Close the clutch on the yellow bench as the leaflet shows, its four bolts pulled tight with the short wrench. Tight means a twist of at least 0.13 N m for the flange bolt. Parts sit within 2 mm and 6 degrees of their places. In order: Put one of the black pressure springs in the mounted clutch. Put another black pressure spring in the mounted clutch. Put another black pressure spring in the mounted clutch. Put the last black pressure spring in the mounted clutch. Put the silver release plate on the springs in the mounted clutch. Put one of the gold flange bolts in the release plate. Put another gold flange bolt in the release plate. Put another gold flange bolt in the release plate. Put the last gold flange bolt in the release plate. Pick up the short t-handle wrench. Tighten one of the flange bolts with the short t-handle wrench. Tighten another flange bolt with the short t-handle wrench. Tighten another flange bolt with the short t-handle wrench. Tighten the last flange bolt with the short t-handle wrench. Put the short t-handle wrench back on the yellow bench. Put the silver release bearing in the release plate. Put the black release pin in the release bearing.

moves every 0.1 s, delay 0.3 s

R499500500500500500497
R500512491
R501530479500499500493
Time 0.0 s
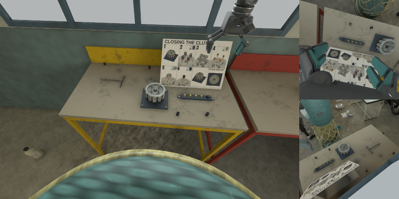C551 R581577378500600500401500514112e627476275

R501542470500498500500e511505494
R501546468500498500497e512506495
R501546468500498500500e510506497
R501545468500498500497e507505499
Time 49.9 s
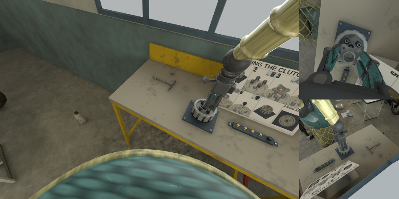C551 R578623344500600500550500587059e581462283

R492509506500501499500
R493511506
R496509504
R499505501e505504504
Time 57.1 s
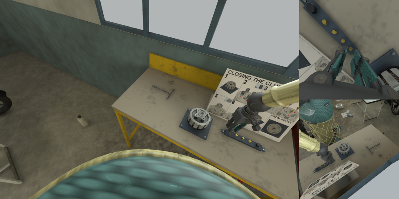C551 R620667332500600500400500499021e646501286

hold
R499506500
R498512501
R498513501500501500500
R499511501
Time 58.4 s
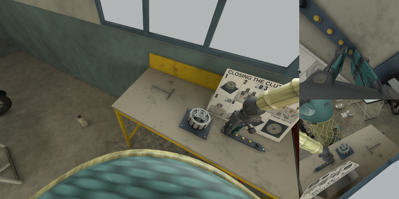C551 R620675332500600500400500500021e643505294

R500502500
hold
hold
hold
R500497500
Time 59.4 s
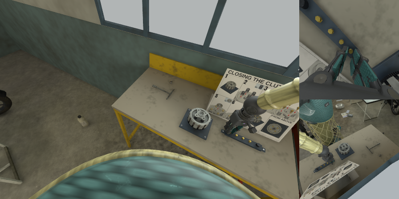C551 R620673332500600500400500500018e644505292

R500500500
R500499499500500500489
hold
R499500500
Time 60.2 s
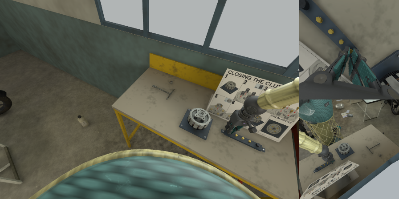C551 R620673332500600500400500500009e644505292

hold
hold
R500489500e501494490
R499477501e504487479
R495463502501498499500e505481470
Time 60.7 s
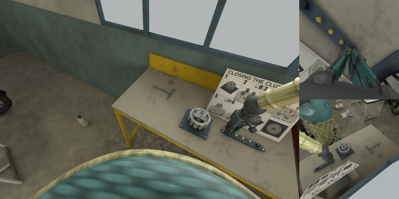C551 R620673332500600500400500500009e644505292

R488456505501497499500e503478468
R475461512500494500500e495482483
R464471519499490500500e488488501
R458477523499488500500e484492512
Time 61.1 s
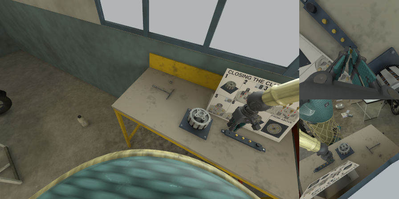C551 R619663333500600500400500499009e646499283

R456480524500488500500e484494516
R455480523500488500500e484496517
R455481522500488501500e484497516
R456481523500488501500e484497516
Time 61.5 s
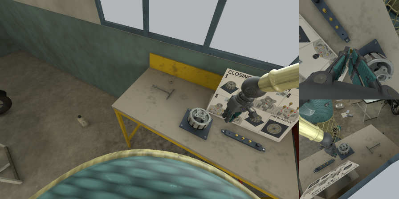C551 R605649339501600500401501486009e641492281

R457482524500488501500e483498517
R460490521500489500500e483502520
R466499517500491500500
R480510510500495501500
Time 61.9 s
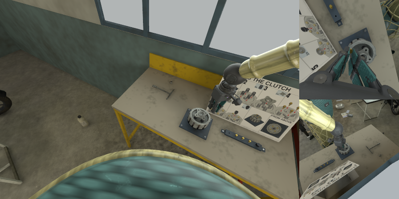C551 R586641349501600500405501468009e633490289

R493517504
R499514501501500501500
R501506499
R500501499
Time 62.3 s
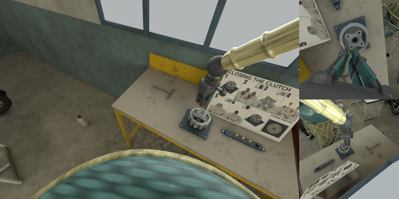C551 R572640356501600499410501456009e626492298

hold
hold
hold
R500500500
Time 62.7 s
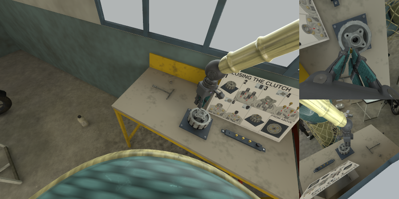C551 R572643356500600500410500456009e624493300

hold
R499501499
R499502498
R499504498
R499505499
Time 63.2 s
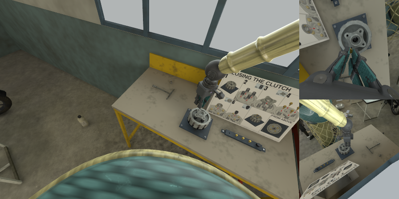C551 R572644356500600500410500456009e624493300

R499505500
R499505500
R499505500
R500505500
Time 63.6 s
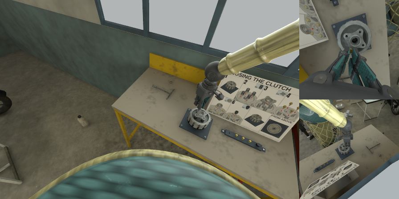C551 R571645356500600500410500456009e623493301

R500505500e502504504
R500505500
R500506500
R499505500
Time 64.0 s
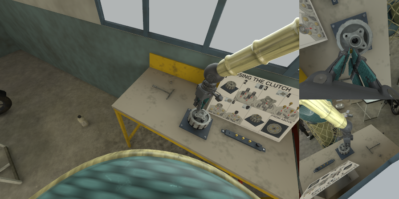C551 R571647356500600500410500456009e623494303

R499500500
hold
hold
hold
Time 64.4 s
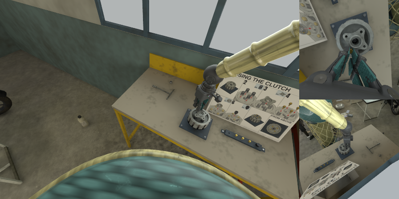C551 R572649356500600500410500456009e623496305

hold
hold
R500500500500507500500
R501500501500515500500
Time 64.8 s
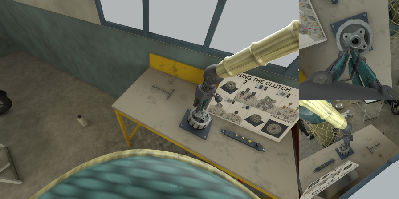C551 R571649356500600500410500456009e623495304

R502500501500518500500
R502500501500519500500e492495501
R502500500500519500500
R502500500500518500500
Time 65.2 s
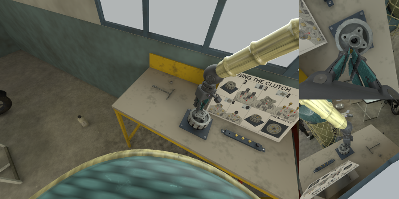C551 R572649356500600500405500469009e621494304

R502500500500518500500
R502500500500518500500
R502500500500518499500e488494502
R501500500500517499511
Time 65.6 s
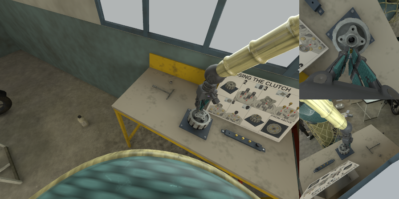C551 R573649356500600500400500497009e617492305

R501500500500511500500
R500499500
hold
R500498499
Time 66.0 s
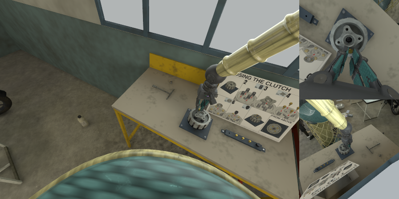C551 R574649356500600500402500521015e612489305

R499488500
R501478499
R511477493500498500500
R523483487500497500500
